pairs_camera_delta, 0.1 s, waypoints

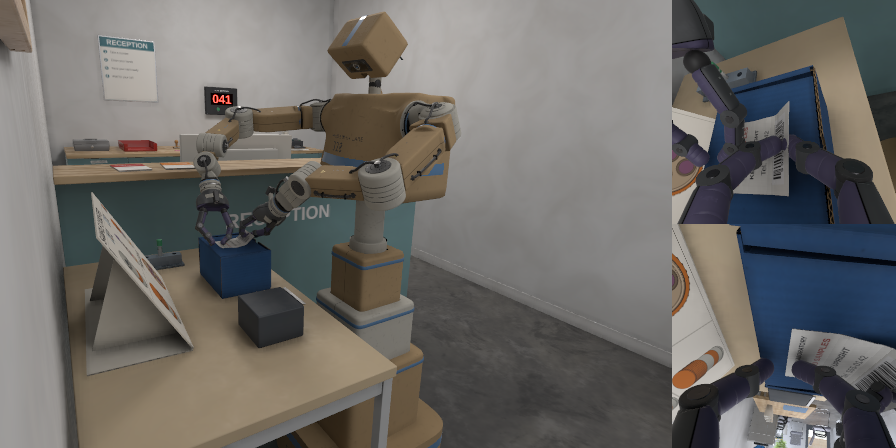R -329 45 1160, 22 92 -32, 82 0 57, 15, tips 0 -17 146, 0 14 146. L -254 31 1201, -65 49 58, 74 24 63, 0, tips 0 6 146, 0 -9 146. Base. Camera 494, 4 -96 -26

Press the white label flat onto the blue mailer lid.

R: position x=-1 y=+9 z=+3 rotation rx=+0.5 ry=+0.1 rz=+0.6 grip=+10 thumb thumb_x=+0 thumb_y=+1 thumb_z=+0 index index_x=+0 index_y=+9 index_z=+4 | L: position x=+0 y=+0 z=+0 rotation rx=+0.0 ry=+0.0 rz=+0.1 grip=+24 thumb thumb_x=+0 thumb_y=+15 thumb_z=+0 index index_x=+0 index_y=-11 index_z=+0 | base forward=+0 left=+0 turn_left=+0.0
